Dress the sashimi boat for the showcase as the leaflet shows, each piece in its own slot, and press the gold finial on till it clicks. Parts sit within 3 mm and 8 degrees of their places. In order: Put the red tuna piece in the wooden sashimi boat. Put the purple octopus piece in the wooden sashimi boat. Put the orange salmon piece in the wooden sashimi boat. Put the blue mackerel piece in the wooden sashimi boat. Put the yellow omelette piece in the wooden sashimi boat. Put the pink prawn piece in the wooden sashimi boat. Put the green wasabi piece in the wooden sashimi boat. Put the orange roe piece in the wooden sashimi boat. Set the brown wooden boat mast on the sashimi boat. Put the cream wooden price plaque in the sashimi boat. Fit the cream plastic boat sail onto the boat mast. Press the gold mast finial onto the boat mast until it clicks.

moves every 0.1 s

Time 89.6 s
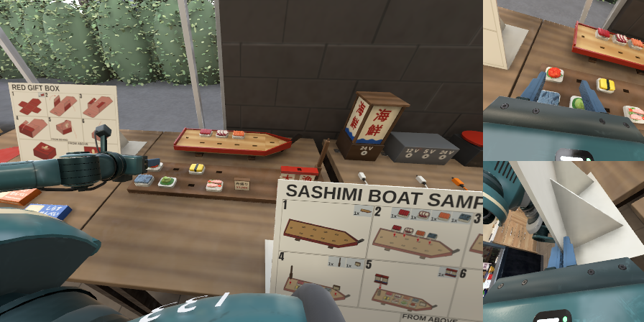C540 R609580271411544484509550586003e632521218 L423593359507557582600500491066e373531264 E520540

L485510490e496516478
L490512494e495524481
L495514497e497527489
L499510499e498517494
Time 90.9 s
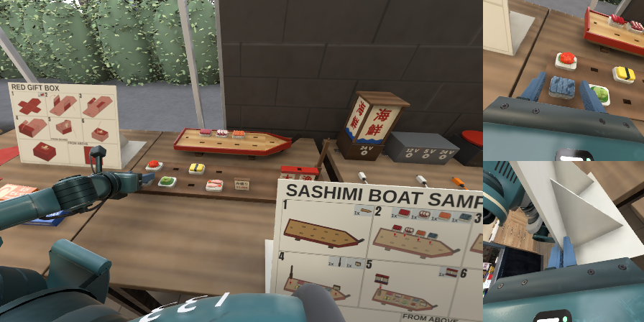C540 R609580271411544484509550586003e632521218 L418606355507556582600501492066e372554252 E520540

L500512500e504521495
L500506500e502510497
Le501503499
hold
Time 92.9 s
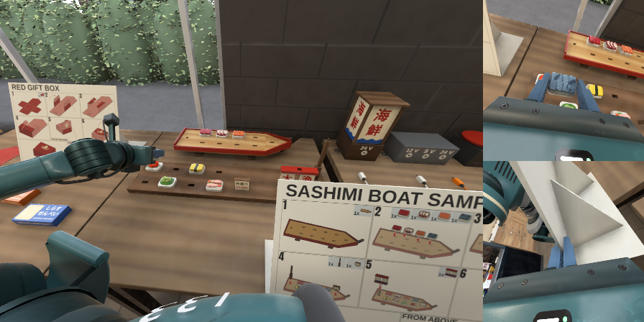C540 R609580271411544484509550586003e632521218 L433587364507556582600500491051e373550266 E520540

L544499527
L544499526
L545500526500501500500
L545500526
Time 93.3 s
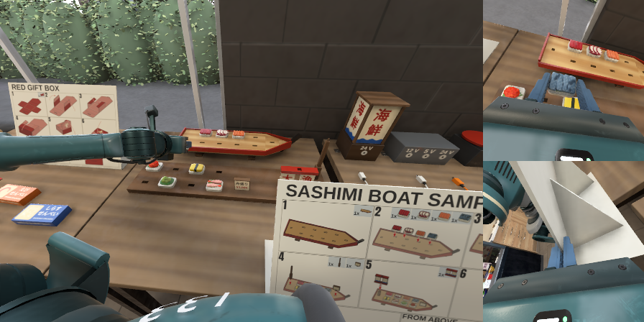C540 R609580271411544484509550586003e632521218 L452587376507556582600501491051e383539292 E520540

L546500527
L546499527
L545499527
L544499526
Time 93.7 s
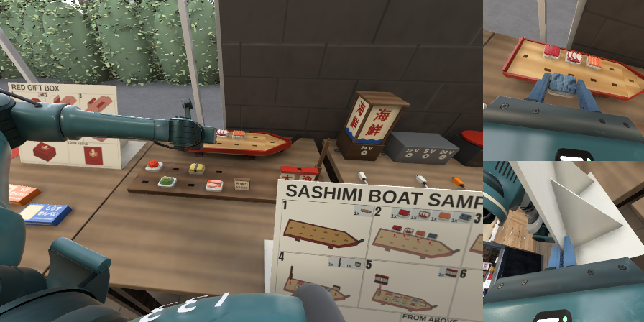C540 R609580271411544484509550586003e632521218 L471587388507557582600501491051e400533312 E520540

L545500526
L545500526e546495526
L544499526e545495521
L544499526500501500500e546499518
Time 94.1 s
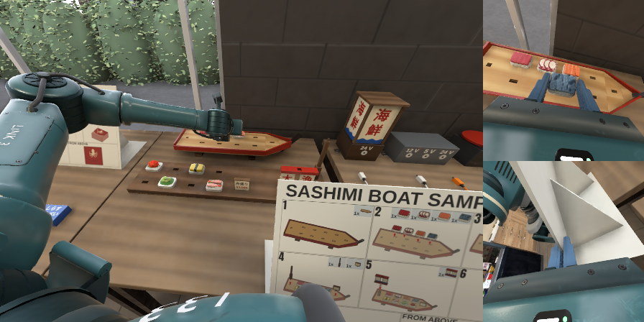C540 R609580271411544484509550586003e632521218 L491587400507557582600501491051e420531324 E520540

L543500526e547502515
L543499527
L539501524
L534503520
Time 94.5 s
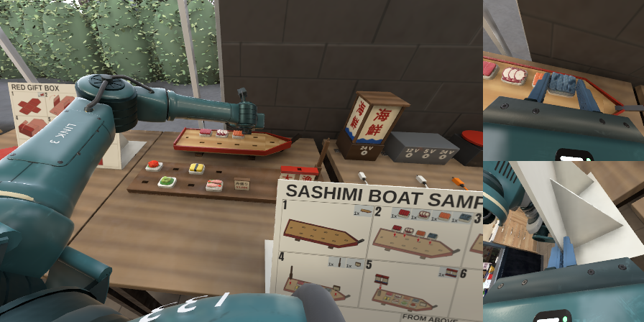C540 R609580271411544484509550586003e632521218 L509587410507557582600501491051e441533329 E520540

L524512515e532507502
L514519510e522510501
L506519506e512509500
L501515502
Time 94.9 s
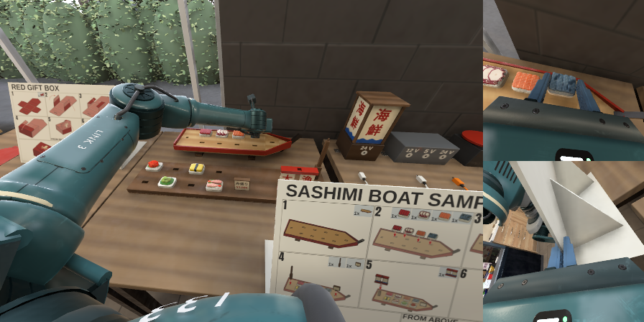C540 R609580271411544484509550586003e632521218 L515594414508556582600501490051e452537330 E520540

L500509500
hold
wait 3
L499501501
L499503501
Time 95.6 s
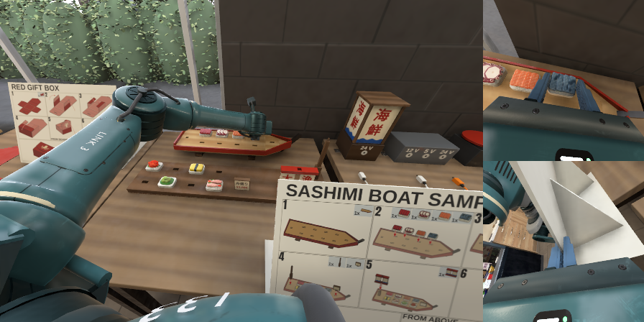C540 R609579271411544484509550586003e632521218 L515596414508556582600501490051e452538330 E520540

L500505501
L500505501
L500505500
L500505500
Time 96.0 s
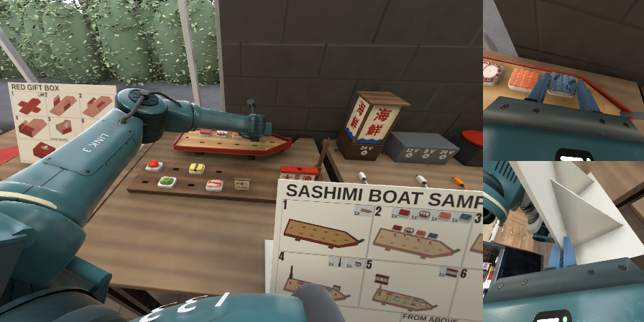C540 R609579271411544484509550586003e632521218 L515598414508556582600501490051e453540330 E520540

L500506500
L499507501
L499505501
L499505501
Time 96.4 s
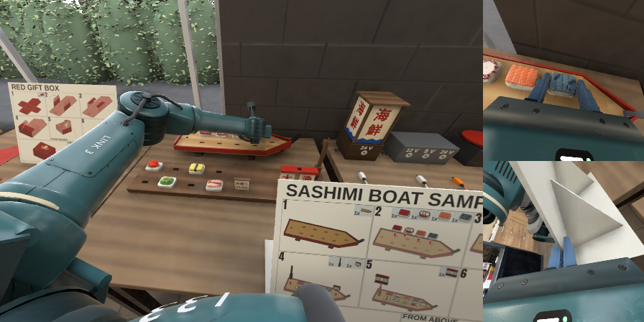C540 R609579271411544484509550586003e632521218 L515600414508557582600501490051e453541330 E520540

L499505501
hold
hold
L500501500500500500500
hold
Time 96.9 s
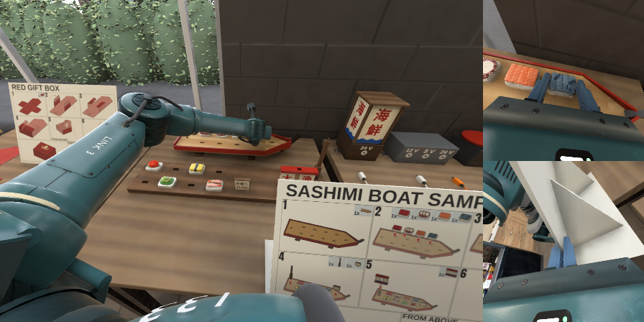C540 R609579271411544484509550586003e632521218 L515601414508556582599501490051e453541330 E520540

hold
hold
L500500500
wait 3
L500500500500500500510
L500500500500500500508
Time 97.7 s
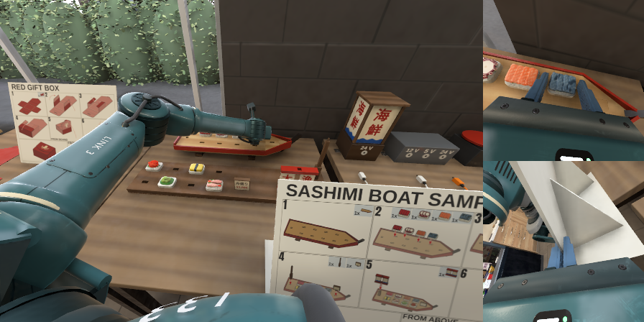C540 R609579271411544484509550586003e632521218 L515601414508556582599501490060e453541330 E520540

hold
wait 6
L501500500499500500500
hold
hold
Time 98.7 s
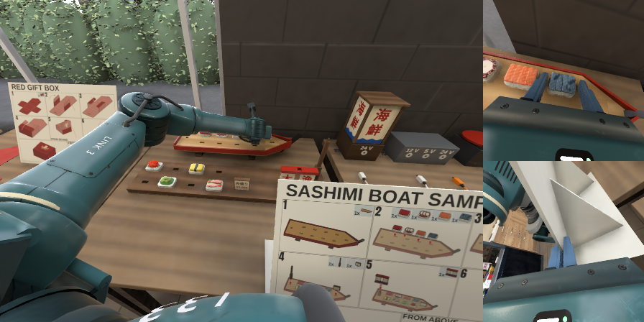C540 R609579271411544484509550586003e632521218 L515601414508557582600501490059e453541330 E520540

L500499500
L499493500
L498485500
L497474500
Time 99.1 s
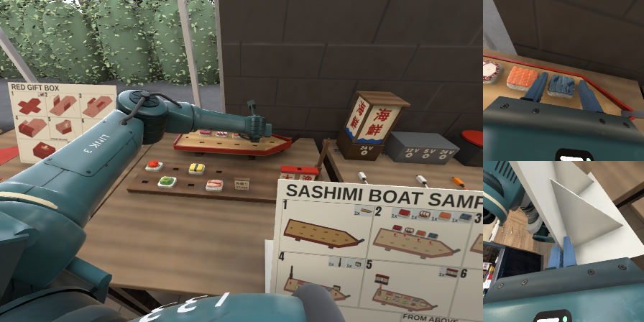C540 R609579271411544484509550586003e632521218 L515598414508557582599501490059e452540330 E520540

L495468497500500500507
L484475488
L473488478499499500500
L464498472498499500500e457488494
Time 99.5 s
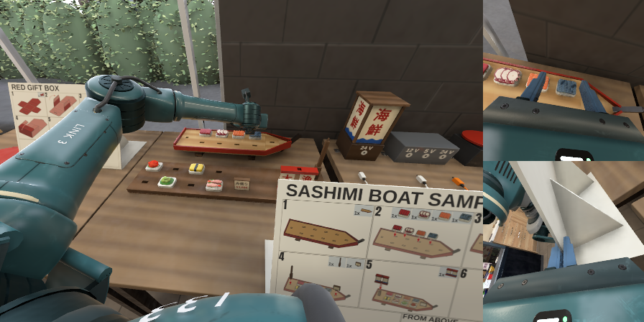C540 R609580271411544484509550586003e632521218 L508588409507557582600501491066e442533329 E520540

L461504470e457491492
L460507469498500500500e455495489
L459507468e455498486
L459506468498499500500e457501484
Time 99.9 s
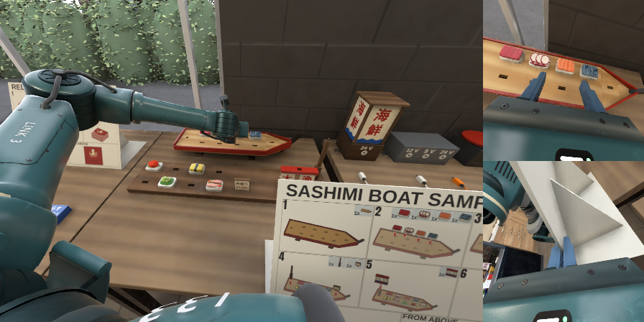C540 R609579271411544484509550586003e632521218 L492589396508559580600500490066e423530324 E520540

L459507468e457502481
L459506468498500500500e459503478
L459507468
L460507469498499501500
